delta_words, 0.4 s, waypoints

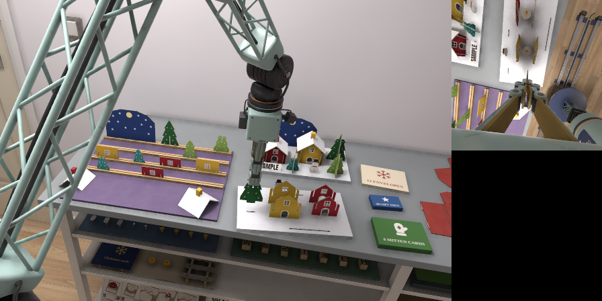R 121 709 889, -1 100 1, -5 1 -100, 1. Camera 857, 3 57 82, 100 -5 0

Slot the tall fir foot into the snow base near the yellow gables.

R right 1 down 28 near 1 tipright 1 close 1
